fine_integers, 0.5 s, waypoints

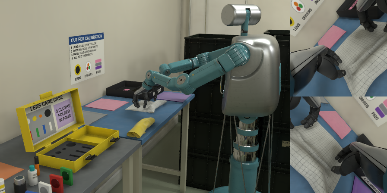R 643 -80 852, -10 -1 -100, 99 9 -10, 25, tips 15 27 125, 21 67 125, 4 67 126. L 643 92 852, -9 1 -100, -99 9 9, 26, tips 15 -26 124, 21 -68 125, 4 -68 125. Base. Camera -186 1959 1462, 38 -89 -26, -92 -40 1
64258,-7959,85245,-20768,-22690,1119,2464,1481,2711,12457,2112,6666,12548,399,6684,12565,64316,9231,85216,20791,-22723,-1040,2625,1504,-2644,12425,2102,-6765,12513,426,-6774,12496,0,0,0

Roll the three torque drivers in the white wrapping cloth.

64291,-8000,88189,-21146,-23082,162,3472,1473,2131,12455,2114,7157,12552,397,7193,12568,64208,9244,88196,21139,-23106,-190,3717,1497,-2051,12423,2104,-7279,12514,425,-7288,12497,-3,1,0
